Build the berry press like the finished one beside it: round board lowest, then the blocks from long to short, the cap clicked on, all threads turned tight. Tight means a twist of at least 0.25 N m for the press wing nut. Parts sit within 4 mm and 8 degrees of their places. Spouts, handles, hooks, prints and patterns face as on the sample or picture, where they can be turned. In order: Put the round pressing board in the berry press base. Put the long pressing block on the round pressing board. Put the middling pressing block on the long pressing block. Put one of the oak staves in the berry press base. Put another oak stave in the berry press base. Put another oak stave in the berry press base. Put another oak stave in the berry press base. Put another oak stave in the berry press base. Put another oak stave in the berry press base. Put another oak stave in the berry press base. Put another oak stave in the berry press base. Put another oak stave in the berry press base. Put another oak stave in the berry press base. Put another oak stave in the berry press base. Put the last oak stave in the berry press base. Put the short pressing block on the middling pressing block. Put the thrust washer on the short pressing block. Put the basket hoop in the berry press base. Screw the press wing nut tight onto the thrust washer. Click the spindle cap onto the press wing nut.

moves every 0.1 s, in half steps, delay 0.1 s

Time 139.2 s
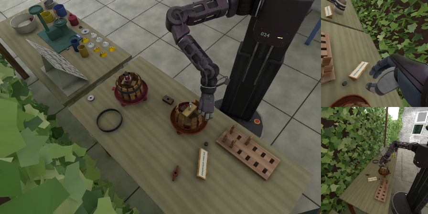C557 R542710374500600499495499400018t513524604i520554606m506554605r492534555l482533550e508639448

R604516457500428500500
R600538459500430500500
R595562462500432500500e559522411
R573590471500444500500e554562430
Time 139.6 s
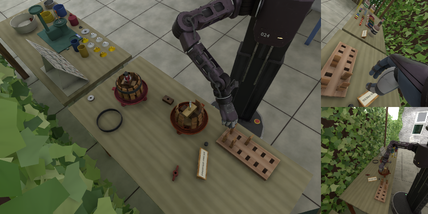C557 R563713365500600500545500410018t513524604i520554606m506554605r492534555l482533550e517635431

R550608481500456500500e547592453
R526610492500474500500e536596477
R511596499498486499500e526586495
R504574501e520564500
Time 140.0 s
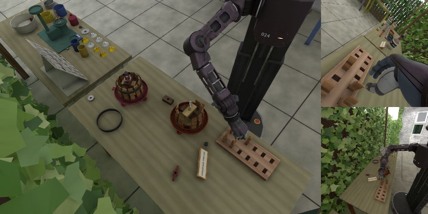C557 R575733360500600501570500429017t513524604i520554606m506554605r492534555l482533550e527650420

R502552501e515546504
R502526501499500502500e506526505
hold
hold
